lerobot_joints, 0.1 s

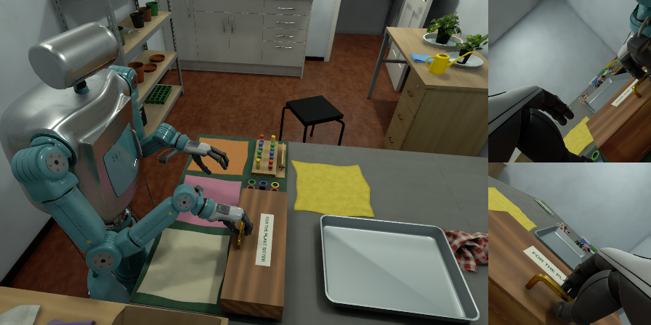R joints 27 13 -25 112 -7 -72 30, 572 -156 115, 34 0 -94, 94 -1 34, 14, tips 16 33 125, 21 60 126, 4 63 125. L joints 3 -1 -35 137 -29 -64 18, 453 57 180, 57 -9 -82, -81 12 -57, 64, tips 15 -8 125, 21 -86 126, 4 -86 125. Torso joints 271. Base. Camera 652 -748 927, -9 75 -66, 99 12 0
{"right_j1.pos": 26.6, "right_j2.pos": 13.3, "right_j3.pos": -25.2, "right_j4.pos": 112.0, "right_j5.pos": -7.0, "right_j6.pos": -71.6, "right_j7.pos": 30.1, "right_grip.pos": 15, "right_thumb_x.pos": 15.5, "right_thumb_y.pos": 32.6, "right_thumb_z.pos": 124.5, "right_index_x.pos": 21.0, "right_index_y.pos": 60.3, "right_index_z.pos": 125.6, "right_middle_x.pos": 4.2, "right_middle_y.pos": 62.8, "right_middle_z.pos": 125.0, "left_j1.pos": 3.1, "left_j2.pos": -1.1, "left_j3.pos": -34.8, "left_j4.pos": 136.6, "left_j5.pos": -29.4, "left_j6.pos": -63.8, "left_j7.pos": 18.4, "left_grip.pos": 66, "left_thumb_x.pos": 15.2, "left_thumb_y.pos": -7.8, "left_thumb_z.pos": 124.7, "left_index_x.pos": 21.1, "left_index_y.pos": -86.3, "left_index_z.pos": 125.8, "left_middle_x.pos": 4.2, "left_middle_y.pos": -86.3, "left_middle_z.pos": 125.3, "t1.pos": 271.1, "forward.pos": 0.0, "left.pos": 0.0, "turn_left.pos": 0.0}

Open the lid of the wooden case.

{"right_j1.pos": 26.6, "right_j2.pos": 13.3, "right_j3.pos": -25.2, "right_j4.pos": 112.0, "right_j5.pos": -7.0, "right_j6.pos": -71.6, "right_j7.pos": 30.1, "right_grip.pos": 5, "right_thumb_x.pos": 15.5, "right_thumb_y.pos": 37.6, "right_thumb_z.pos": 124.5, "right_index_x.pos": 21.0, "right_index_y.pos": 54.3, "right_index_z.pos": 125.6, "right_middle_x.pos": 4.2, "right_middle_y.pos": 58.8, "right_middle_z.pos": 125.0, "left_j1.pos": 3.1, "left_j2.pos": -1.1, "left_j3.pos": -34.8, "left_j4.pos": 136.6, "left_j5.pos": -29.4, "left_j6.pos": -63.8, "left_j7.pos": 18.4, "left_grip.pos": 66, "left_thumb_x.pos": 15.3, "left_thumb_y.pos": -7.5, "left_thumb_z.pos": 124.7, "left_index_x.pos": 21.1, "left_index_y.pos": -86.5, "left_index_z.pos": 125.8, "left_middle_x.pos": 4.2, "left_middle_y.pos": -86.2, "left_middle_z.pos": 125.3, "t1.pos": 271.1, "forward.pos": 0.0, "left.pos": 0.2, "turn_left.pos": 0.0}
